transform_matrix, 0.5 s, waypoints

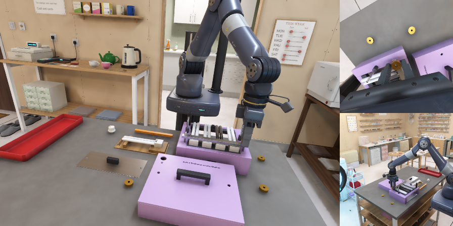R 522 236 985, 0 0 -100, 99 -11 0, 32. Base. Camera 1094 84 1290, -91 -16 -39, -20 98 6
matrix: 0.109 0.994 -0.001 0.522 0.994 -0.109 0.000 0.236 0.000 -0.001 -1.000 0.985; gripper: 0.032
base: 0.000 0.000 0.000

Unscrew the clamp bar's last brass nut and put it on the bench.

matrix: 0.962 0.273 -0.004 0.522 0.273 -0.962 -0.001 0.236 -0.004 0.000 -1.000 0.985
